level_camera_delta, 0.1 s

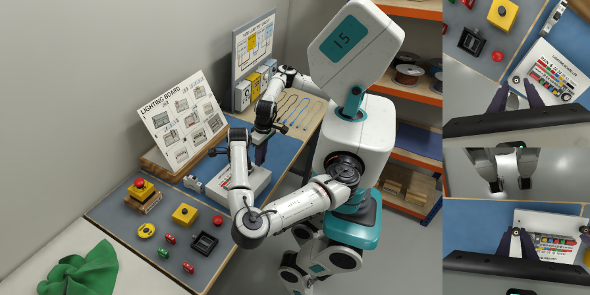R 148 826 885, 0 100 0, -64 1 -77, 22. L 43 818 712, 1 100 0, -13 0 99, 42. Base. Camera 926, -1 65 76, 100 2 0

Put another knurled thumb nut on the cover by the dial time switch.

R499500493499497500495 L500500500 B500500500
